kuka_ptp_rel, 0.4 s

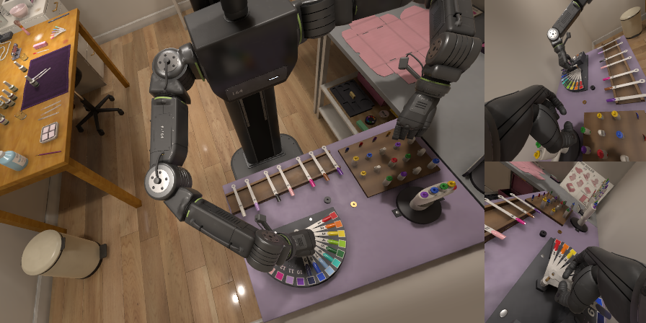R joints 69 26 -78 69 102 -65 -48, 550 -51 62, -14 -2 -99, 10 99 -4, 0, tips 15 29 91, 15 47 92, 6 37 59, -8 34 52, -18 34 47. L joints 112 87 -109 123 105 -56 -21, 417 283 210, 0 0 -100, -59 80 0, 7, tips 14 -25 91, 15 -53 92, 6 -36 63, -8 -34 55, -18 -33 50. Torso joints 693. Base. Camera 684 -107 809, -51 -2 -86, 30 93 -20

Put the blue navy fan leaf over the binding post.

R: PTP_REL {A1 -0.22, A2 -0.08, A3 0.02, A4 -0.24, A5 -0.06, A6 0.10, A7 -0.25}
R: GRIP(0.0)
L: GRIP(6.3)
